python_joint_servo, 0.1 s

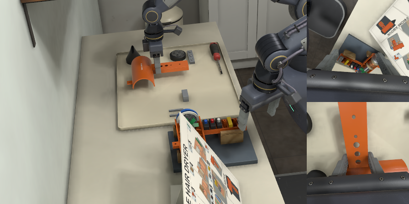R joints 4 52 -12 73 -12 53 -4, 576 -299 812, 0 1 -100, 0 100 1, 44. L joints 1 -2 -11 120 -10 55 -69, 344 277 977, 9 -18 -98, 88 47 0, 90. Torso joints 484. Base. Camera 617 1322 1810, -1 -81 -58, -99 7 -9
right.servo_j([0.064, 0.907, -0.207, 1.268, -0.210, 0.925, -0.068])
right.gripper.move(0.044)
left.servo_j([0.014, -0.028, -0.185, 2.088, -0.181, 0.960, -1.198])
left.gripper.move(0.090)
torso.move(0.484)
base.move(0.000, 0.000, 0.000)

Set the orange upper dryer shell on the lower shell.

right.servo_j([-0.032, 0.853, -0.208, 1.382, -0.207, 0.892, 0.021])
right.gripper.move(0.039)
